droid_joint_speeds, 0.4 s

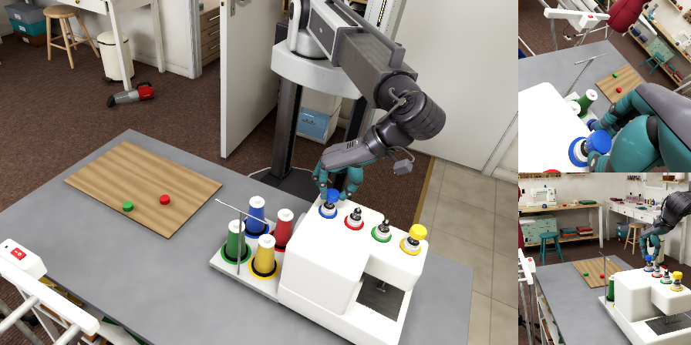R joints -41 94 229 -35 -104 105, 641 368 278, 1 2 -100, 35 -94 -1, 22, tips 14 27 122, 23 64 123, 6 64 123, -8 29 65, -17 31 56. Torso joints 694. Base. Camera 1201 523 798, -65 -39 -65, -56 82 6

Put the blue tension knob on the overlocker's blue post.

[0.03, 0.00, 0.052, 0.11, -0.26, 0.39, 0.92, 0.000, 0.000, 0.000, 0.000, 0.000, 0.000, 0.000, 0.000, 0.000, 0.000, 0.000, 0.000, 0.000, 0.000, 0.000, 0.000, 0.000, 0.000, 0.000]
